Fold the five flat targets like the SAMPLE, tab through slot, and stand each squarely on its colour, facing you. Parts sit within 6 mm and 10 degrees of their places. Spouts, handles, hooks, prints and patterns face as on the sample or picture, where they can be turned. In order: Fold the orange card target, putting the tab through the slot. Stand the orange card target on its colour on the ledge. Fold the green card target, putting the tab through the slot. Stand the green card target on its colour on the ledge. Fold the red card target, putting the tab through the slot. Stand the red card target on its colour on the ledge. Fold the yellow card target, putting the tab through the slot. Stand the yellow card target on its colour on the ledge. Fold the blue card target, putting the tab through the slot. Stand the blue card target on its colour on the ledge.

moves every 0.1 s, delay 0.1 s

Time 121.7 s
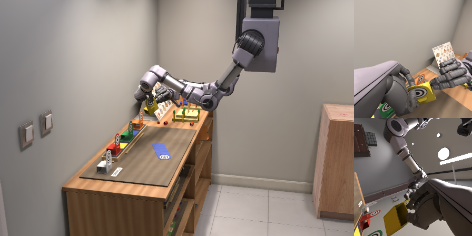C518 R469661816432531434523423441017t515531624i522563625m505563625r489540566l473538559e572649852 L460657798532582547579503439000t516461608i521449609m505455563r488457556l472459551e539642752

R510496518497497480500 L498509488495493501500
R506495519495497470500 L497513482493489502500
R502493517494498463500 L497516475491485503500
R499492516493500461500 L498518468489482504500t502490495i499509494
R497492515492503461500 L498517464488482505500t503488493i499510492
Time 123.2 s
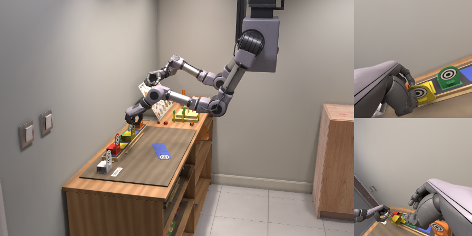C518 R461641843494537407400499506018t515530624i522563625m505563625r489540566l473538559e566644863 L439680761489598514599511500000t516461608i521450609m505455563r488457556l472459551e550648749

R481478523480523474500 L479509504
R481478524480523476500 L484506504
R483479522481521480500 L491503502t503484491i499514489
R487483518484517485500 L496501501t502489494i499510493m500500499r500500499
R491488514488514489500 L499501500t502492496i499508495
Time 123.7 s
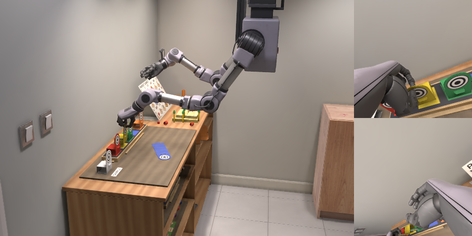C518 R450629856467512406419548535018t515530624i522563625m505563625r489540566l473538559e561640865 L430683763489598514599511500000t516461608i521449609m505455563r488457556l472459551e540644749

R493491510491510493500
R496494506494506496500
R498498503498503498500
hold
hold
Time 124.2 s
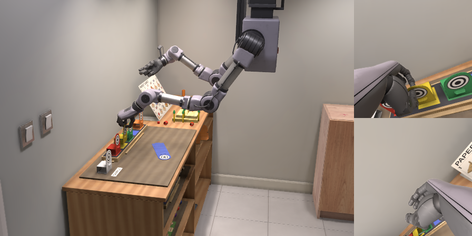C518 R447625860455505411430560539018t515530624i522563625m505563625r489540566l473538559e559639865 L430684763489598514599511500000t516461608i521450610m505455562r488457555l472459551e540643749

L500504501
L500509501499501501500
L500510501
L500510500
L500508500
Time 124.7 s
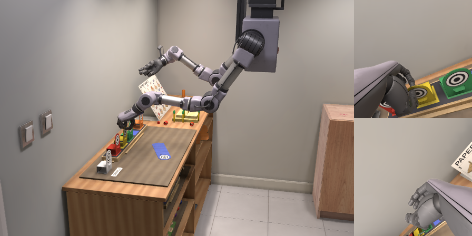C518 R447625860455505411430560539018t515530624i522563625m505563625r489540566l473538559e559639865 L430687763488598513599512499000t516461608i521450610m505455562r488457555l472459551e540644749

L500505500
L500503500
L500502500
Lt502489495i499510493m500500501r500500501
Lt502488493i499511491
Lt502490495i499509494
Lt501497498i500503498m500500499r500500499
Lt500501500i500500501m500500499r500500499
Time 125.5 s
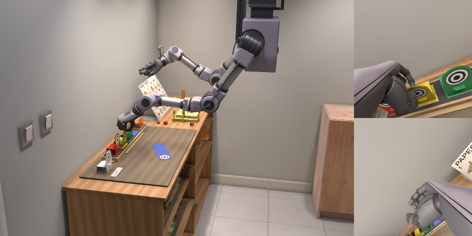C518 R447625860455505411430560539018t515530624i522563625m505563625r489540566l473538559e559639865 L430689763488598513599512499000t516461608i521449609m505455562r488457555l472459551e540644749

Li500499500
Lt500501500
Lt500501500i500498500
Lt500503500i500497500
Lt500507500i501491500m500501504r500501503l500501502
Lt500506500m500502507r500503506l500501504
Lt500503500i500495500m500502508r500503507l500501504
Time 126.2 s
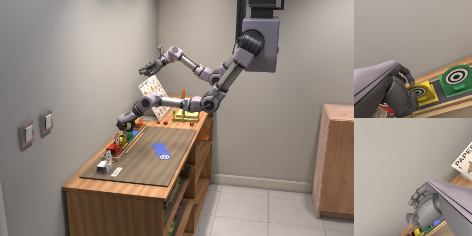C518 R447625860455505411430560539018t515530624i522563625m505563625r489540566l473538559e559639865 L430689763488598513599512499000t516465608i522445609m505455562r488457555l472459551e540644749

L500499500t500499500m500501507r500502507l500501505
L500493500m500499505r500500505l500501504
L500487500m500499504r500500504l500501503
L499485500l500501503
L499487500l500501502
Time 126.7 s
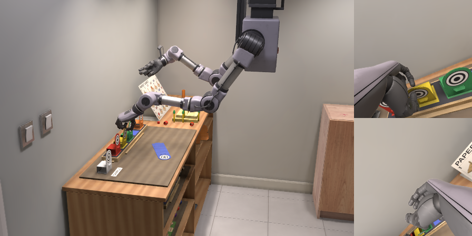C518 R447625860455505411430560539018t515530624i522563625m505563625r489540566l473538559e559639865 L430686763488598513599512499004t516467608i522440609m505457573r489460565l473461558e540644749

L500492500
hold
hold
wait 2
Rt500496501i501506502m500497498
Rt500483502i502520503m500485485
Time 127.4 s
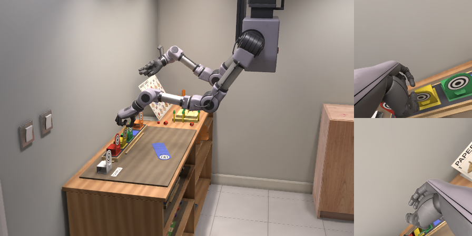C518 R447625860455505411430560539018t515530624i522563625m505563625r489540566l473538559e559639865 L430683763488598513599512499004t516467608i522440609m505456574r489460566l473462560e540643749

Rt500469501i503530502m500482468
Rt500465498i503532498m500485458
Rt500472496i502523496m500494465
Rm500500482
Rm500500493
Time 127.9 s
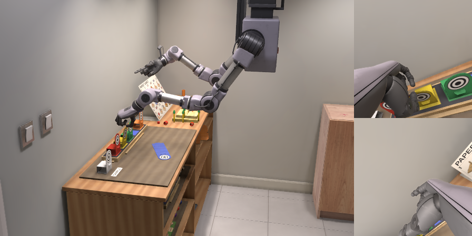C518 R447625860455505411430560539061t515494625i525598627m505543582r489540566l473538559e559639865 L430683763488598513599512499004t516467608i522440609m505456574r489460566l473462560e540643749

Rm500500497
hold
Rt500502501i500501500m500500499 Lt500501500i500499500
R502503499503499500500t500510502i500497500 L501495499t500504500i501496500
R506509497507498501500t500513501i499494500 L503488499t500508501i501492500
R511517494513495503500t500514500i499491500 L507482499503499500500t500510500i501490500
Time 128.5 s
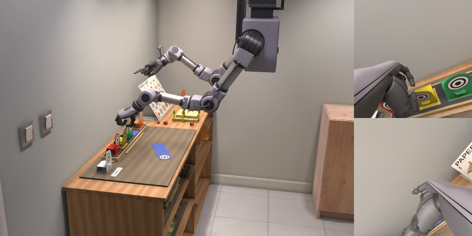C518 R447626860456507411429559539068t515490624i526602626m505544574r489540566l473538559e559639865 L430682763488598513599512499005t516468608i522439609m505456574r489460566l473462560e540643749

R515523492519493505500t500511495i499490499 L512479499507497499500t500511501i501489500
R520529492524491506500t500510491i499490495 L510477500514493497500t500511501i501489501
R525534492528489506500t500505493i499490490 L503476504523490495500t500512506i501489506
R528537492531487505500t500504493i500495493 L498475507528488494500t500510507i501491508
R529537493532486505500t500502498i500497496 L497474507529488493500
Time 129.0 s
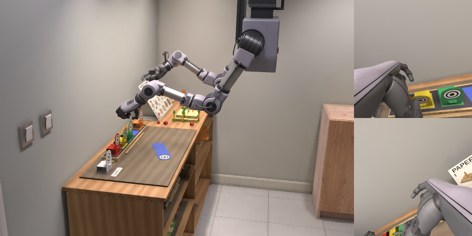C518 R457640856466537414419535547040t515509617i524585621m505544574r489540566l473538559e567645860 L434670765489594533599507511029t516484610i524422611m505456574r489460566l473462560e542645746

R531536496531485504500t500508498i499495501m500500499r500500499l500500499 L497472508529489492500t500503503
R533535498531484503500t500500499i500499498m500500501r500500499l500500501 L497471508530490491500
R534532500530484502500t500504499i500496499m500500499l500500499 L498470508529491489500
R536531502530483501500t500506499i499493498m500500497r500500497l500500498 L499468508528491487500
R538531504530482500500t500498500i500501499m500500501r500500501l500499500 L501466508529492486500
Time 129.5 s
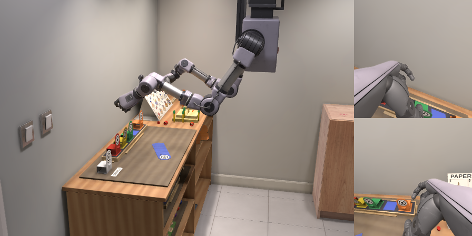C518 R476661855483580442405504532033t515513614i524580616m505543574r489540565l473538559e579652849 L432653771491564576594479528039t515490616i524417618m505456574r489460566l473462560e538644738

R539530506529481498500m500500501l500500501 L502466507528494485500
R537527506527482497500r500500502 L503467506526496485500
R533523507524484497500 L504469505522497486500
R526520505518487497500i500501500 L504476504517498488500
R518516504512491498500 L503482503513499491500
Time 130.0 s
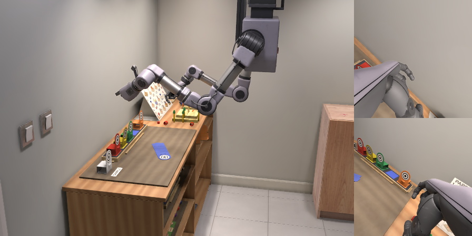C518 R497678860497599487400497499035t515512614i524581615m505544574r489540566l473538559e593656839 L434634775493522597580442519039t515490616i524417618m505456574r489460566l473462560e534642730

R511512503507494498500 L502488502509499494500
R505507501503497499500 L502494501504500496500
R502504501 L501497501502500498500
hold
hold
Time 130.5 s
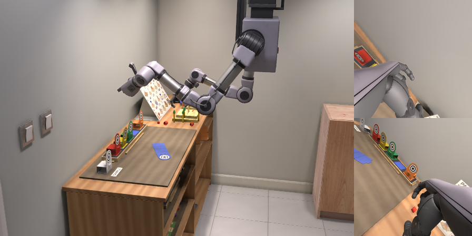C518 R502683862500600499401500489036t515511614i524581615m505544574r489540566l473538559e597656837 L435627777493508599572432511039t515490616i524417618m505456574r489460566l473462560e533641727

hold
hold
Lt500502502i500496503m500500505
Lt500509506i501489507m500496523
Lt500516507i501484507m500473544
Lt500518504i501483503m500449545
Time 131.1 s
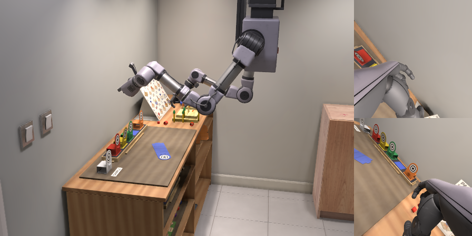C518 R502683862500600499401500489036t515511614i524581615m505544574r489540566l473538559e597656837 L435627776493508599572432511048t515496621i525409623m505456588r489460566l473462560e533641727

R500500500501500500500 Lt500512501m500442527
Lm500467508
Lt500503500m500481500
Li500499500
hold
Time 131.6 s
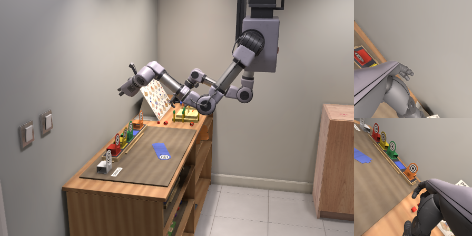C518 R502683862500600500401500489036t515511614i524581615m505544574r489540566l473538559e597656837 L435627777493508599572432511096t515512623i526395624m505397626r489460566l473462560e533641727

B500501500
B500506500
B500515500
B500526500
B500535500
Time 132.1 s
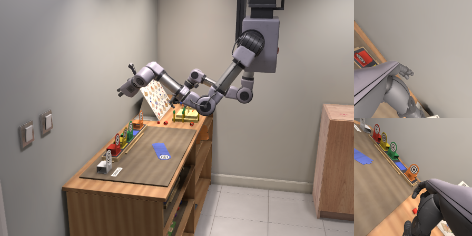C518 R502683858500600500401500489036t515511614i524581615m505544574r489540566l473538559e597656834 L434627773493508599572432511096t515512623i526394624m505393626r489460566l473462560e532641725

B501542500
B501549500
B500555499
B500560499
B501564500
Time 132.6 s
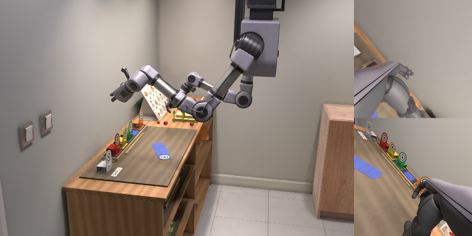C518 R496683832500600500401500489036t515511614i524581615m505544574r489540566l473538559e591656810 L428627747493508599573432511096t515512623i526394624m505393626r489460566l473462560e527641701

B501567500
B500567500
B500567499
B501566499
B501565500
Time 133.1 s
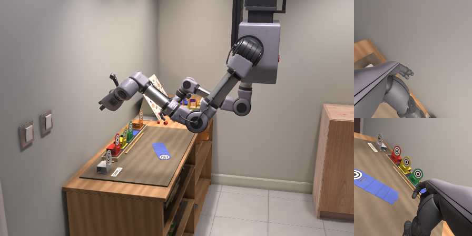C518 R488683796500600500401500489036t515511614i524581615m505544574r489540566l473538559e584656774 L421627711493508599572432510096t515512623i526394624m505393626r489460566l473462560e519641665

B500560500
B500554500
B500549500
B501543500
B501535499
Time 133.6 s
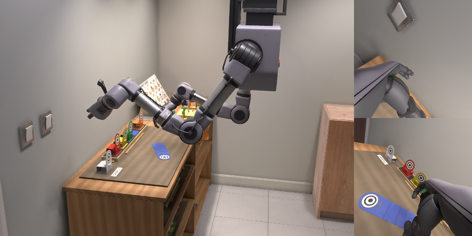C518 R481683766500600500401500489036t515511614i524581615m505544574r489540566l473538559e577656743 L414627680493508599573432511096t515512623i526394624m505393626r489460566l473462560e512641634

L500500501 B500526499
B500517500
B500508500
hold
hold
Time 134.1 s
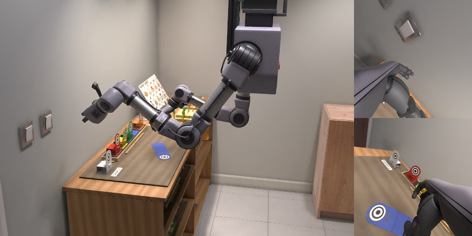C518 R479683756500600500401500489036t515511614i524581615m505544574r489540566l473538559e574656730 L411627670494508599573432510096t515512623i526394624m505393626r489460566l473462560e509641621

hold
hold
hold
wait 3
R499506500t500499501i500501501 Lt500495501i500504501m500501499
R498513499t500497504i500504505 Lt500491501i499507501m500504499
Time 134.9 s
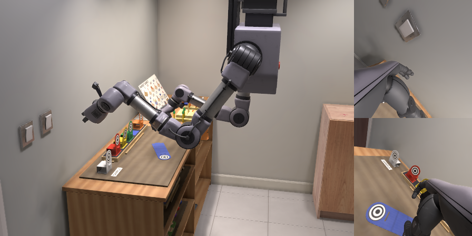C518 R479683756500600500401500489036t515511614i524581615m505544574r489540566l473538559e574656730 L411627671494508599573432510096t515512623i526394624m505393626r489460566l473462560e509641621

R498521499t500497504 Lt500489501i499510501m500508500
R498526499 Lt500489500i499510500m500510500
R499528499t500498502 Lt500494500i499510500m500511500
R500529498 Lt500494500i500505500m500511500
R501529498t500499501 Lt500495500i500505500m500505500
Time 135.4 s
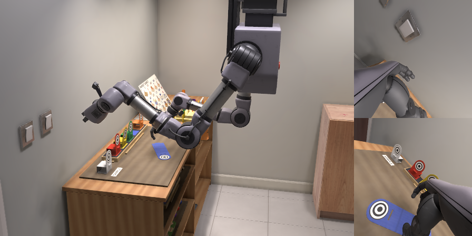C518 R478695756500600500401500489041t515508618i524585620m505544574r489540566l473538559e575656730 L411627671494508599573432510077t515498624i525408625m505404625r489460566l473462560e509641621

R501528498 Lm500505500
R502525499 Lt500492500i500504500m500502500l500500499
R502520499 Lt500499500i500501500m500501500l500501500
R502514499 Lm500501500
R501510500
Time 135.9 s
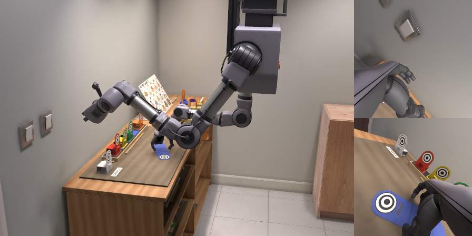C518 R479709755500600500401500489042t515507619i524585620m505544574r489540566l473538559e577656730 L411627671494508599573432510063t515491624i524413625m505412625r489460566l473462559e509641621

R500507500
R500504500
Ll500499500
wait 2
R500504499t500504495i500496495
R500506499t501505493i500495493
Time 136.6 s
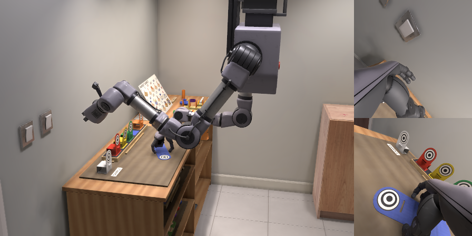C518 R479713755500600500401500489042t515507619i524585620m505544574r489540566l473538559e577656730 L411627671494508599573432510065t515493624i524413625m505412625r489460566l473462560e509641621

R500507499i500495493
R499505500t500505495i500497496
Rt500506501i500495501m500500499r500500499l500500499
Rt500511501i499489500m500500497r500500497l500500497
Rt500514500i499485499
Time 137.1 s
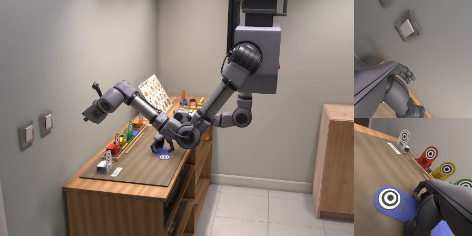C518 R479714755500600500401500489037t516511613i524581613m505544574r489540566l473538559e577656730 L411627671494508599573432510065t515493624i524413625m505412625r489460566l473462560e509641621

Rt501516499m500500497r500500497
R501503500t501516497i499486496m500500497r500500497l500500498 Lt500498500i500502500m500502500
R501500500m500500497l500500498 Lt500494500i499505500m500505500
R500495499500499501500m500500497r500500497l500500498 Lt500491500i499509500m500508500
R498486499m500500497r500500497l500500498 Lt500489500i499511500m500510500
